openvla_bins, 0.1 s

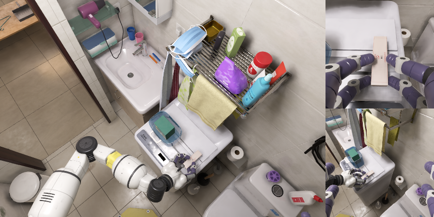R 336 378 630, -5 -48 87, 100 -8 2, 202, tips 29 -117 235, 29 116 235, -29 116 235, -29 -116 235. L 158 352 1269, 57 -17 81, 66 69 -31, 25, tips 29 26 234, 29 -24 234, -29 -31 235, -29 31 235. Camera 2219, 1 -42 -91

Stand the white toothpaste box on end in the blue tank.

128 128 128 128 128 128 255 128 128 128 128 128 128 128 128 128 128 128 128 128 128 128 128 128 128 37 128 128 128 128 128 128 128 129 129 128 126 128
